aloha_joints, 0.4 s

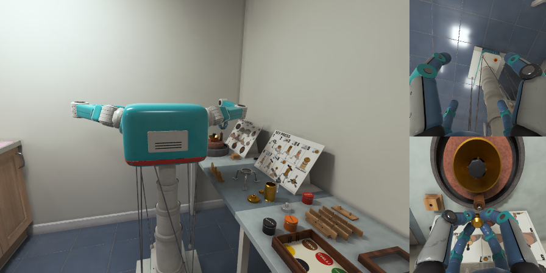R joints 64 72 -48 69 85 -99 58, 514 -510 211, -1 -1 -100, 68 -74 0, 15, tips 0 -14 123, 13 0 122, 0 14 122, -15 0 122. L joints 76 62 -68 133 -90 88 54, 331 201 170, 1 0 -100, 85 -52 1, 106, tips 0 60 123, 60 0 123, 0 -59 123, -60 0 123. Torso joints 477. Base. Camera -1054 69 532, 94 -25 -23, -25 -97 2
[1.319, 1.089, -1.195, 2.317, -1.576, 1.532, 0.949, 0.84, 0.000, 0.060, 0.123, 0.060, 0.000, 0.123, 0.000, -0.059, 0.123, -0.060, 0.000, 0.123, 1.112, 1.250, -0.840, 1.210, 1.487, -1.735, 1.006, 0.12, 0.000, -0.014, 0.123, 0.013, 0.000, 0.122, 0.000, 0.014, 0.122, -0.015, 0.000, 0.122, 0.477, 0.000, 0.000, 0.000]

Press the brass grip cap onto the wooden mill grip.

[1.319, 1.090, -1.195, 2.318, -1.577, 1.532, 0.950, 0.84, 0.000, 0.060, 0.124, 0.060, 0.000, 0.123, 0.000, -0.060, 0.123, -0.060, 0.000, 0.122, 1.093, 1.226, -0.845, 1.213, 1.474, -1.709, 1.022, 0.00, 0.000, -0.004, 0.117, 0.000, -0.002, 0.115, -0.001, -0.001, 0.114, -0.001, -0.002, 0.115, 0.477, 0.000, 0.000, 0.000]
